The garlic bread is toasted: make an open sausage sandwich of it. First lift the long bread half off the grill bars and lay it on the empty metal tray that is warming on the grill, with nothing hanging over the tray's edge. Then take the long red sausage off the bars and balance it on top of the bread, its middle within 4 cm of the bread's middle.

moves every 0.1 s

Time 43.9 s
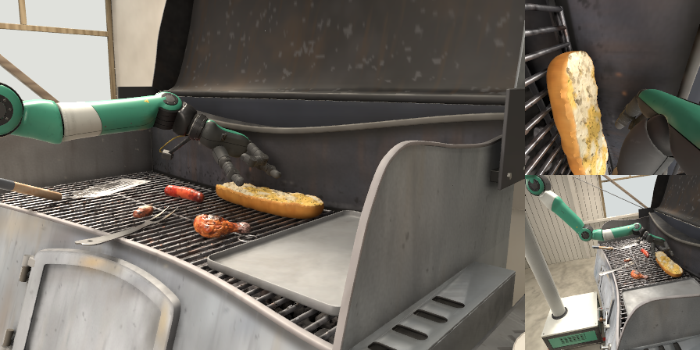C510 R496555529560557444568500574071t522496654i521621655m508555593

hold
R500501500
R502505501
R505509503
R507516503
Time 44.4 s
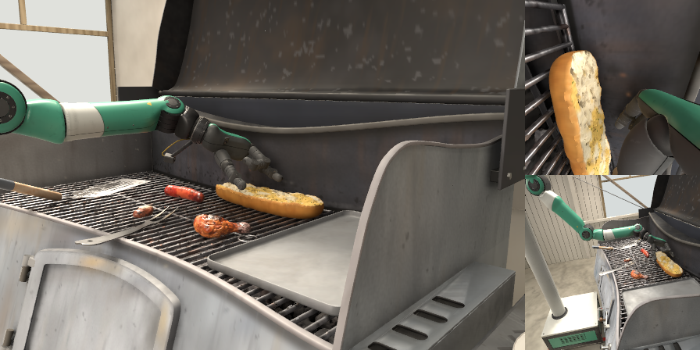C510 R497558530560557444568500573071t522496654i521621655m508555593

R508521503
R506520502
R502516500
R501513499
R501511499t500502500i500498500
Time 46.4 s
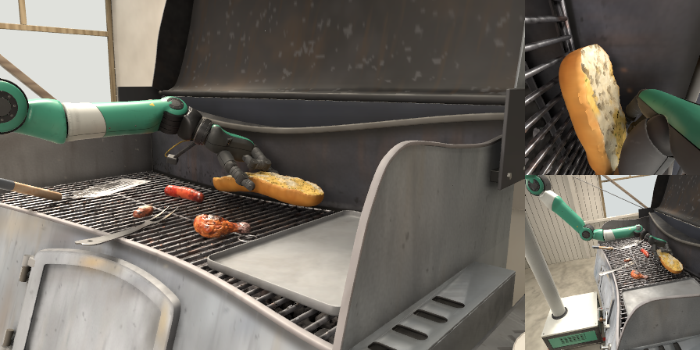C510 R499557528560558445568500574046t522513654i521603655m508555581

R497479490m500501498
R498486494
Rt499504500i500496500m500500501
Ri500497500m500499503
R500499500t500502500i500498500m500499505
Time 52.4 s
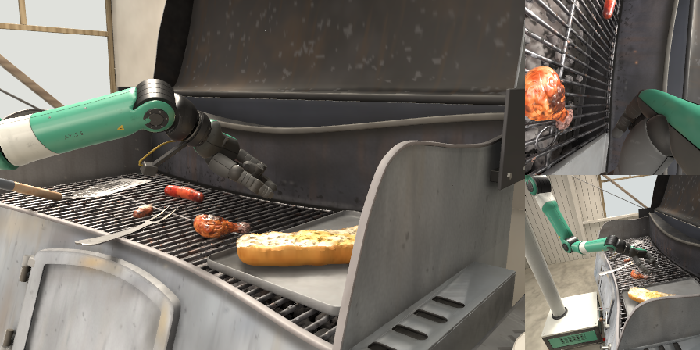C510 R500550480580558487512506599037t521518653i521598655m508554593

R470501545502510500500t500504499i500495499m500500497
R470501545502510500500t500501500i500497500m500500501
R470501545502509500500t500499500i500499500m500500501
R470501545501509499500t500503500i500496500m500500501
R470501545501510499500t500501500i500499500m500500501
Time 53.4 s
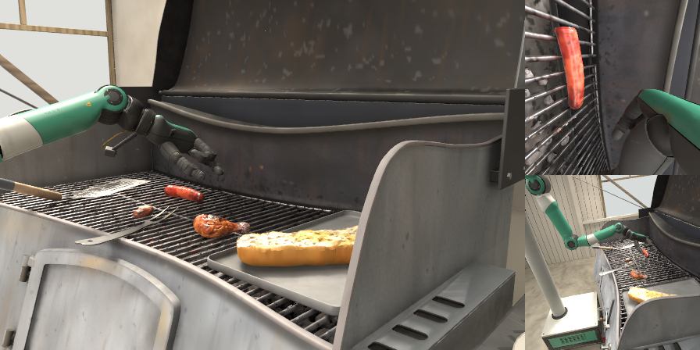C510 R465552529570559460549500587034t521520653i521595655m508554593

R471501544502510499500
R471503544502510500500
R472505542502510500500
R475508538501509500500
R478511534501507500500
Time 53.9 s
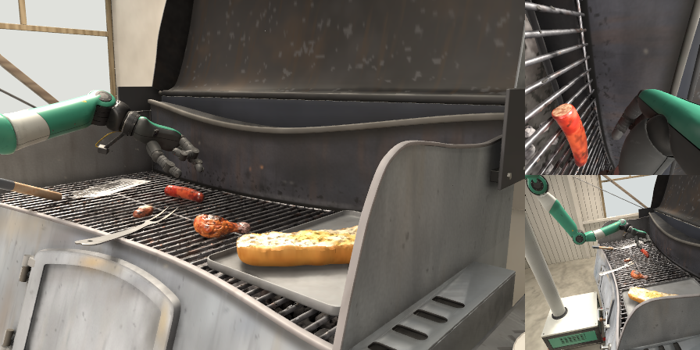C510 R451554550563559450563498578034t521520653i521595655m508554593

R484510525501505500500
R490507515501503500500
R495504507
hold
hold
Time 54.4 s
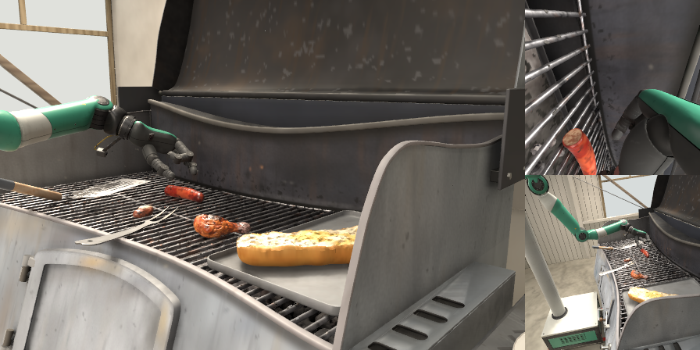C510 R446557557561560448567497574034t521520653i521595655m508554593

hold
R502504498
R503509497
R503514495
R504518495
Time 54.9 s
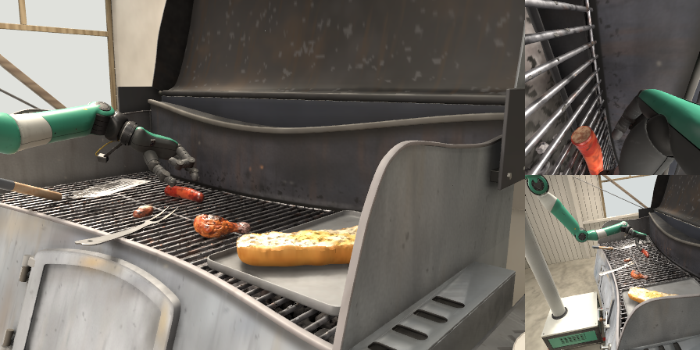C510 R447562556561560448567497574034t521520653i521595655m508554593

R503518496500499500500
R502515498
R501512499
R501508499t500503500i500497500
R500505499t500508500i501491500
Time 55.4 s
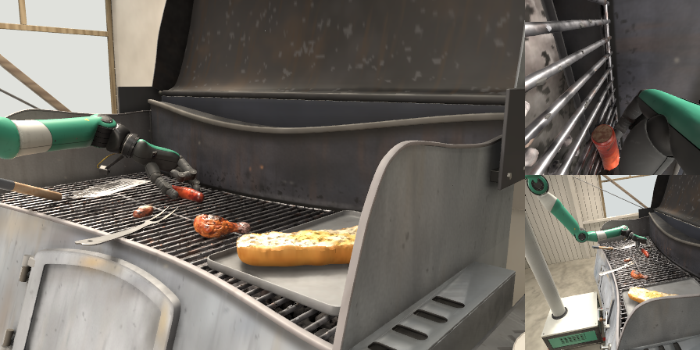C510 R448569555561560448567497575032t521522653i522594655m508554593

R500503500t500512500i501488500
Rt500511500i501488500
Rt500510500i501495500
Rt500503500i501495500
Rt500503500
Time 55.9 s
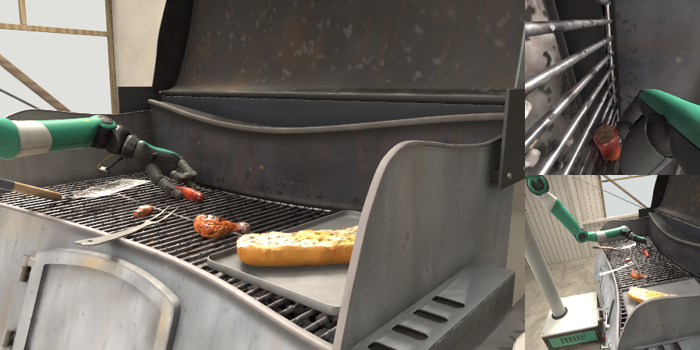C510 R448570555561560448567497575013t521534654i523581655m508554593

Rt500501499m500500499
Rt501506498i501493498m500500497
Rt501508498i501492498m500499496
R500496500m500500496
R500491500m500500496
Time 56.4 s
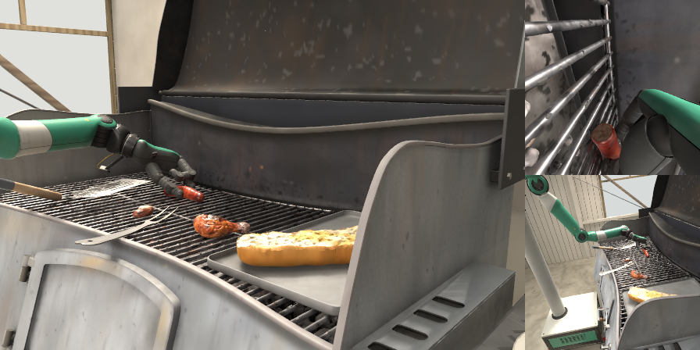C510 R448569555561560448566497575007t522538652i524576654m509554589

R500484500m500500496
R501478499m500500496
R503475497m500500496
R503476495i500496499m500500496
R503482496m500500496
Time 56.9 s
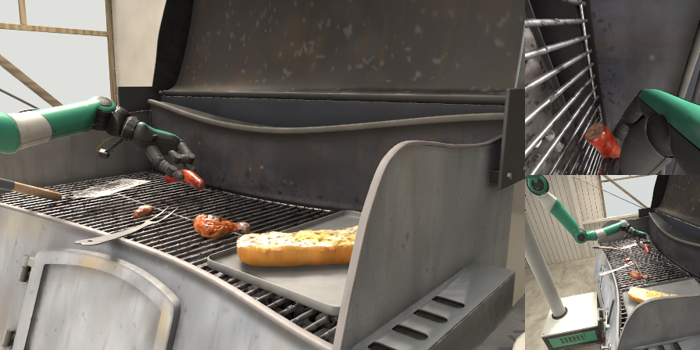C510 R449557553561560448566497575006t522538652i524576654m509554583

R502489497m500500496
R501494499t500505499i501496499m500501497
hold
Rm500501499
hold
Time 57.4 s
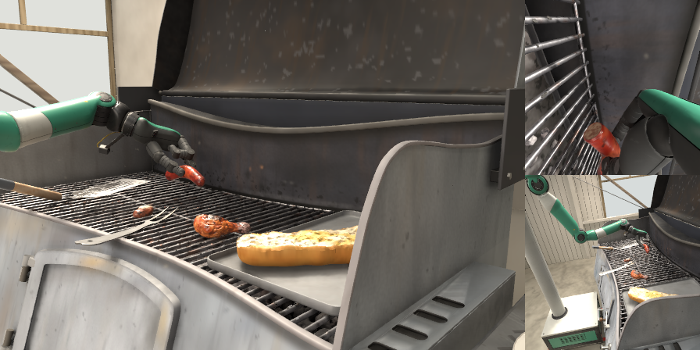C510 R449555553561560448566497575006t522539652i524576654m509555579

hold
R503496495500499500500
R507491489500498500500
R513486480500496500500
R520482472500494500500
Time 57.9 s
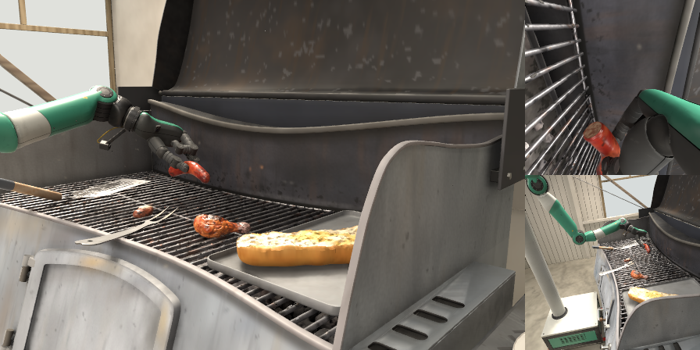C510 R454550547563560451563497578006t522539652i524576654m509556579

R525485463500492500500i500496499
R528490458500491500500m500500501
R529494456500490500500t500503499
R530497456500490499500
R530499455500491499500t500503500m500500501
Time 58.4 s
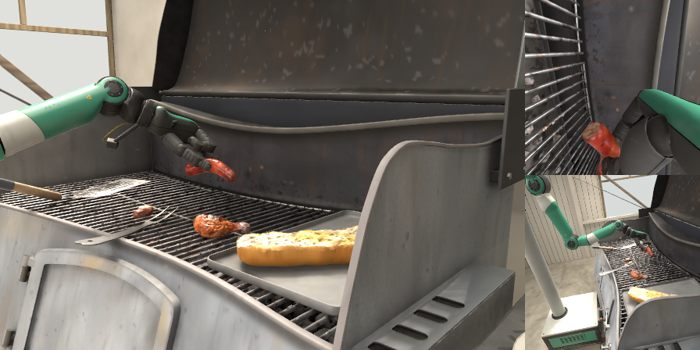C510 R470546524571560464548497588006t522539652i524576654m509555579

R530499455500491500500
R530498455500490500500
R530498455500490500500m500500501
R530498456499491499500t499502499i500498500m500500502
R530499456499491499500t499501500i500499500m500499503
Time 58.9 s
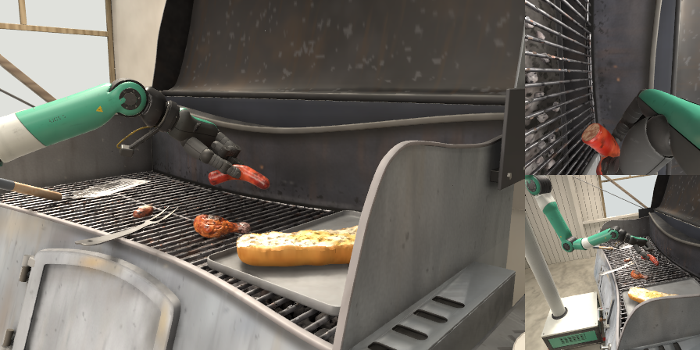C510 R486546501576560476532497595006t522539653i524576654m509555581

R530499456500490500500t499500500i500499500m500499504
R531498456500490500500i500499500m500499505
R530498456500490500500m500500505
R530498456500490500500m500500504
R531498456499491500500m500500503
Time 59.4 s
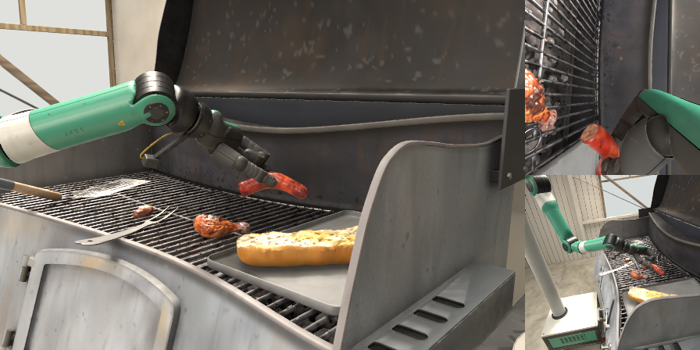C510 R505545475580559493512496599008t522538653i523577655m509554588

R531498456499491500500m500500502
R530498456500490501500t500501500m500500502
R530498455500490501500
R531499455500491500500i500499500
R529502458500491500500m500500501
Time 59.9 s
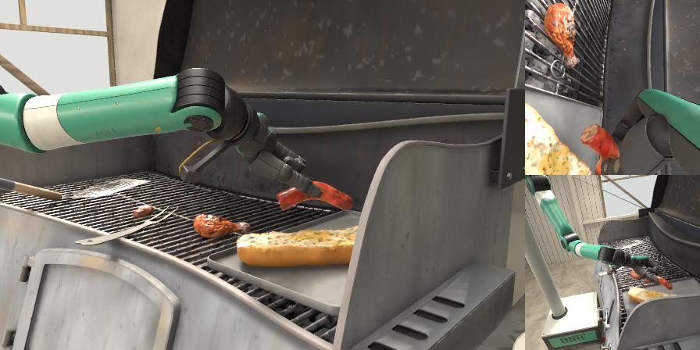C510 R522545451580559508493496600008t522537654i523578655m509554590

R523513467499493501500
R516524477499495501500i500498500
R507528489
R501525497
R499520501t500503499i501497499
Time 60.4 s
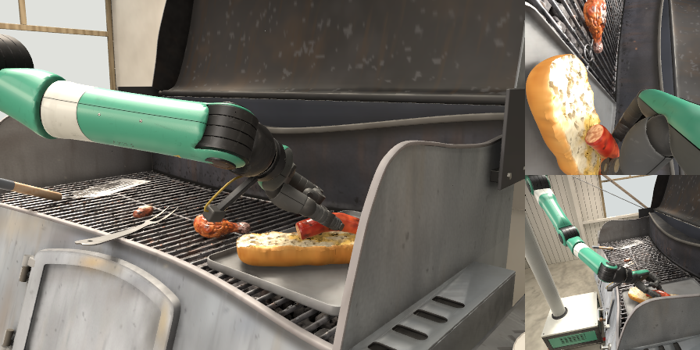C510 R528557442579560513486496599008t522537654i523577656m509554591

R499513500
R499508500
Rt500502500
hold
Ri500498500
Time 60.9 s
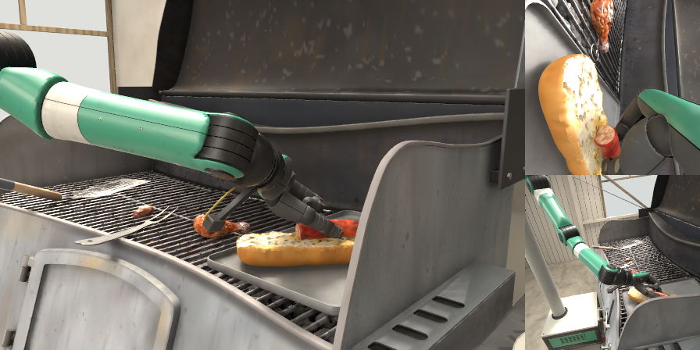C510 R527559442579560513486497599007t521538653i524577655m509554591

hold
hold
Rt501501499i500499499m500500501
Rt500497500i499503500
Rt500494500i499507499m500500501
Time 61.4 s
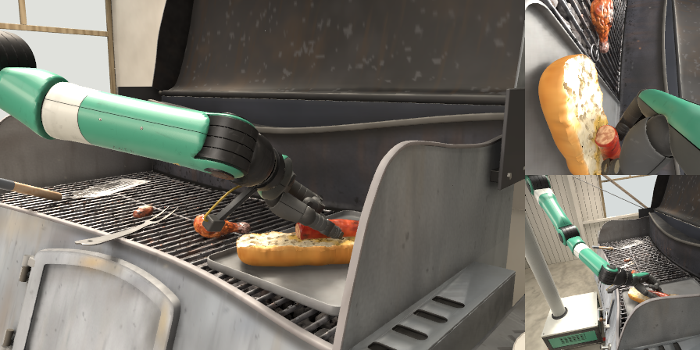C510 R527559442579560513486497599009t521537653i523578655m509554592

Rt500493500i499508499m500500501
hold
hold
hold
hold
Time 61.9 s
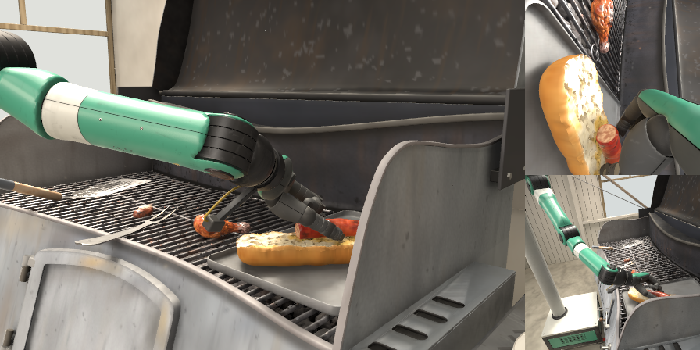C510 R527559442579560513486497599020t521530653i522586654m509554593

R500497500t500494500i499506500
R499492500t501489500i499511500
R496484500t501484500i499515500
R493475499t501483500i500517500
R489469499t500482500i500517500
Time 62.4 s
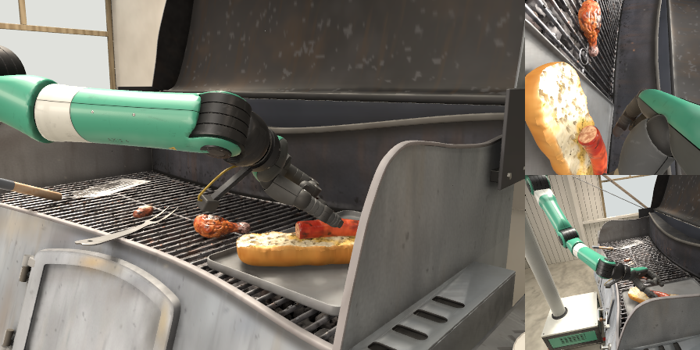C510 R526552442579560513487497599043t522514653i521602655m509554593

R483466499t500482500i500517500
R477465500t500485500i500514500
R473465500t500490500i500509500
R473467500
R475470500
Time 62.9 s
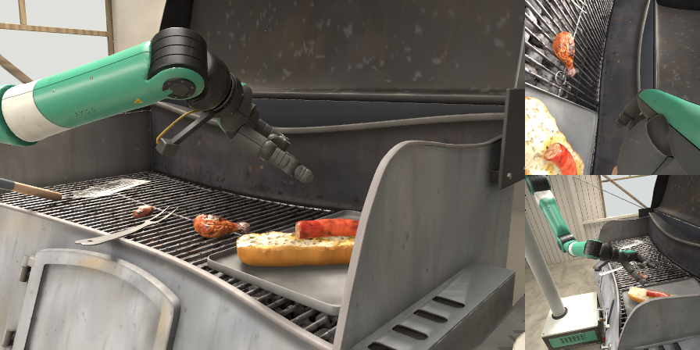C510 R513533442579560512487497599075t521493653i521623655m509554593

R480476500
R487484500
R493492500
hold
hold
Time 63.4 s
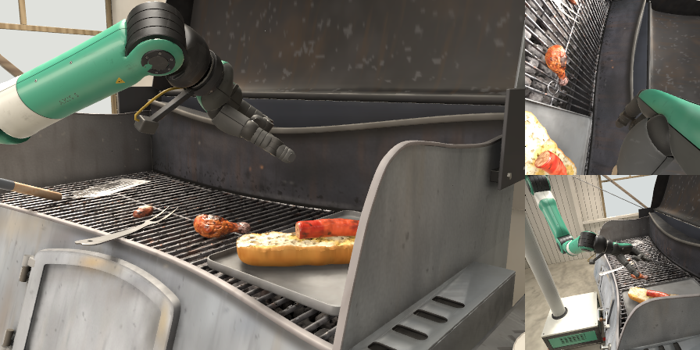C510 R506526442579560513487497599075t521493653i521623655m509554593

hold
hold
hold
hold
hold
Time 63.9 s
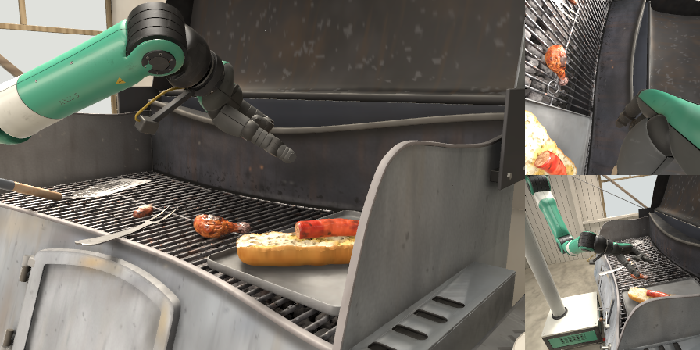C510 R506526442579560513486497599075t521493653i521623655m509554593

hold
hold
hold
hold
hold
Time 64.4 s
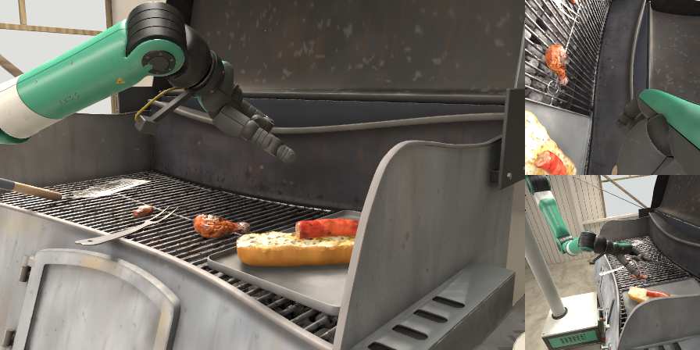C510 R506526442579560513486497599075t521493653i521623655m509554593

done
